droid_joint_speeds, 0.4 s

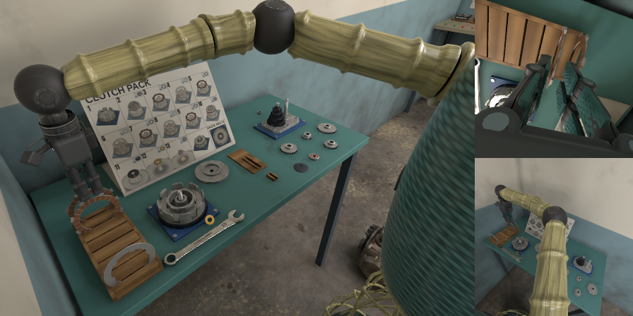R joints 101 -12 79 62 107 83 -9, 743 366 156, -1 0 -100, 99 -17 -1, 20. Torso joints 638. Base. Camera 179 522 597, 51 -62 -60, -78 -63 -1

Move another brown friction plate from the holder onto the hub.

[0.00, -0.01, 0.00, -0.03, 0.00, 0.01, -0.01, 0.82, 0.000, 0.000, 0.000, 0.000]
